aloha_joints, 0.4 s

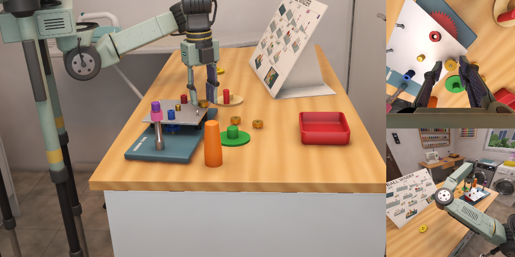R joints -4 105 72 103 71 103 155, 520 -356 82, 0 0 -100, 98 19 0, 38. Torso joints 593. Base. Camera 253 -1434 473, 20 90 -40, 97 -24 -6
[-0.069, 1.836, 1.261, 1.806, 1.236, 1.795, 2.707, 0.31, 0.593, 0.000, 0.000, 0.000]

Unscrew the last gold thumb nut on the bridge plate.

[-0.070, 1.830, 1.268, 1.811, 1.241, 1.789, 2.701, 0.31, 0.593, 0.000, 0.000, 0.000]
